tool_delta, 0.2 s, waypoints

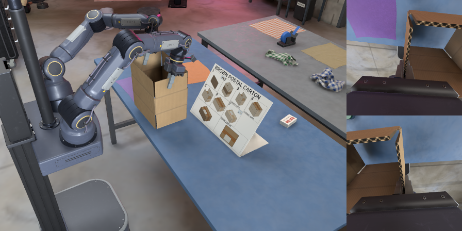R -15 809 1281, -26 95 -15, 50 -1 -87, 3. L -147 809 1508, -27 95 -15, 50 0 -87, 3. Base. Camera 1083, 0 61 79, 100 -1 0

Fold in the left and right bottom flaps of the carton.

R505500508501500499502 L506501507499500500501 B501500500
